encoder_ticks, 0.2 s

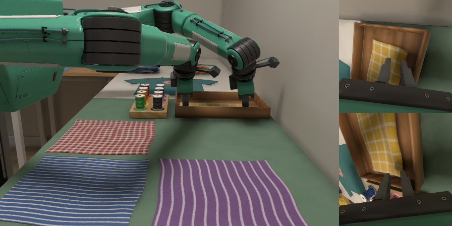R joints 92 10 -98 90 -78 49 68, 552 172 53, -4 57 -82, 11 -82 -57, 21. L joints 98 14 -114 65 78 -97 -126, 748 200 52, 11 58 -80, 12 -81 -57, 21. Torso joints 488. Base. Camera 664 -848 321, -15 94 -29, 99 16 1
3091,2167,932,3072,1163,2602,2819,21,3168,2202,754,2782,2936,948,614,21,488,0,0,2048

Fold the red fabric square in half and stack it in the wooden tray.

3105,2178,944,3080,1177,2618,2817,21,3183,2194,758,2775,2946,935,607,21,488,0,0,2048
